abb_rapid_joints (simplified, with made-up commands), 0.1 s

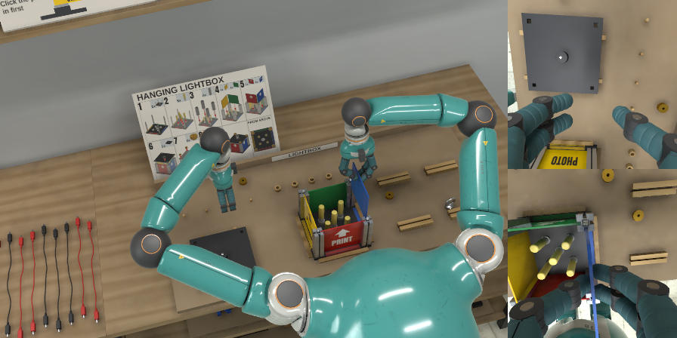R joints 139 54 -76 103 -59 100 -6, 416 -58 224, -6 -5 -100, -2 -100 6, 0, tips 0 -8 145, 12 6 146, -12 7 146. L joints 136 93 -84 109 -66 100 48, 454 304 207, 0 0 -100, 100 1 0, 40, tips 0 29 146, 12 -28 146, -12 -28 147. Torso joints 361. Base. Camera -558 350 1549, 63 -8 -77, -22 -97 -8
T_ROB_R: MoveAbsJ [139.5,54.2,-75.7,103.2,-59.4,100.1,-6.0], v10, fine, tool0;
T_ROB_R: g_MoveTo 0.0;
T_ROB_R: Set_thumb [0.0,-8.2,144.8];
T_ROB_R: Set_index [11.5,6.3,146.2];
T_ROB_R: Set_middle [-11.5,7.2,145.9];
T_ROB_L: MoveAbsJ [135.7,92.6,-83.9,109.2,-66.5,99.7,47.9], v10, fine, tool0;
T_ROB_L: g_MoveTo 39.6;
T_ROB_L: Set_thumb [0.0,29.1,145.6];
T_ROB_L: Set_index [11.5,-27.5,146.4];
T_ROB_L: Set_middle [-11.5,-27.6,146.8];
Set_torso [360.8];
Set_base [0.0,0.0,0.0];

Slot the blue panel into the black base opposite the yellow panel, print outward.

T_ROB_R: MoveAbsJ [137.3,54.1,-77.5,106.0,-61.8,97.2,-5.0], v150, fine, tool0;
T_ROB_R: Set_thumb [0.0,5.9,137.6];
T_ROB_R: Set_index [11.5,-3.7,142.0];
T_ROB_R: Set_middle [-11.5,-2.5,141.6];
T_ROB_L: MoveAbsJ [135.4,92.6,-84.0,109.3,-66.5,99.5,47.9], v20, fine, tool0;
T_ROB_L: g_MoveTo 40.3;
T_ROB_L: Set_thumb [0.0,29.5,145.6];
T_ROB_L: Set_index [11.5,-27.6,146.3];
T_ROB_L: Set_middle [-11.5,-27.7,146.7];
Set_torso [362.1];
Set_base [0.0,0.2,0.0];
